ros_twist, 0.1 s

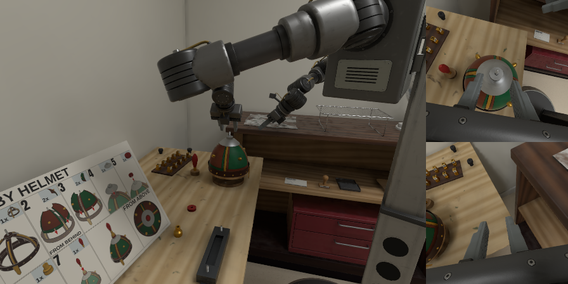R 496 -186 186, 69 12 -72, 17 -98 0, 29. L 485 115 246, 26 -56 -79, -91 -42 0, 44. Base. Camera -80 914 524, 59 -74 -33, -78 -63 1

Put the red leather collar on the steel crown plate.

right_twist: {linear: {x: 0.000, y: 0.000, z: 0.000}, angular: {x: 0.00, y: 0.00, z: 0.00}}
right_gripper: {position: 0.029}
left_twist: {linear: {x: 0.032, y: 0.019, z: 0.035}, angular: {x: 0.00, y: 0.00, z: 0.13}}
left_gripper: {position: 0.056}
cmd_vel: {linear: {x: 0.000, y: 0.000}, angular: {z: 0.00}}
